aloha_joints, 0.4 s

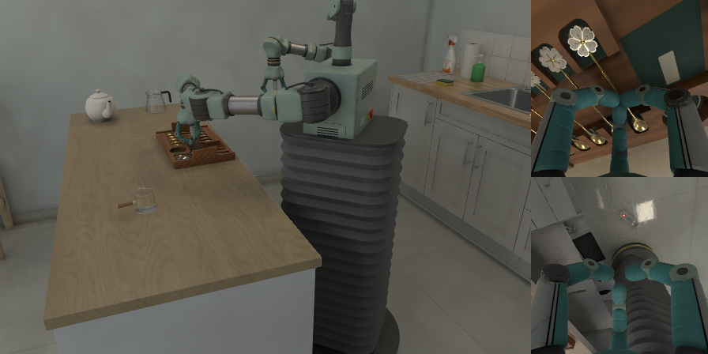R joints 92 67 -79 103 -133 129 -10, 450 -409 1084, -1 0 -100, -100 0 1, 17, tips 0 -16 133, 14 8 133, -15 8 132. L joints 84 8 -82 59 -139 114 152, 616 45 988, 2 3 -100, -76 65 0, 2, tips 0 10 132, 8 -4 132, -8 -4 132. Torso joints 425. Base. Camera -385 1449 1598, 39 -82 -41, -91 -43 -1
[1.466, 0.133, -1.425, 1.022, -2.427, 1.996, 2.646, 0.02, 0.000, 0.010, 0.132, 0.008, -0.004, 0.132, -0.008, -0.004, 0.132, 1.608, 1.170, -1.378, 1.795, -2.316, 2.249, -0.177, 0.12, 0.000, -0.016, 0.133, 0.014, 0.008, 0.133, -0.015, 0.008, 0.132, 0.425, 0.000, 0.000, 0.000]

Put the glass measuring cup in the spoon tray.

[1.467, 0.131, -1.425, 1.019, -2.426, 1.996, 2.644, 0.09, 0.000, 0.014, 0.132, 0.012, -0.007, 0.133, -0.012, -0.007, 0.133, 1.607, 1.171, -1.377, 1.797, -2.315, 2.247, -0.176, 0.12, 0.000, -0.016, 0.133, 0.014, 0.008, 0.133, -0.014, 0.008, 0.133, 0.425, 0.000, 0.000, 0.000]
